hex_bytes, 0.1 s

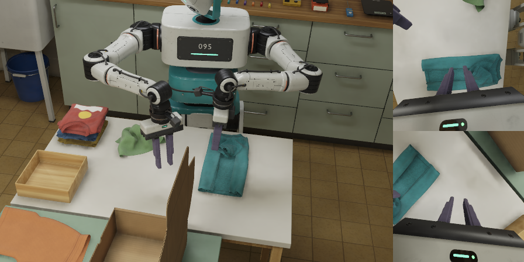R -69 1087 1303, 6 100 -7, -89 2 -45, 30. L 104 1087 1413, -7 100 4, 9 -3 100, 30. Base. Camera 1184, 2 59 81, 100 -3 0

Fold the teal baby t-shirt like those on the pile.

8407B480F81C7F173CC4D78C7B57F97F680D81AC4C800800800
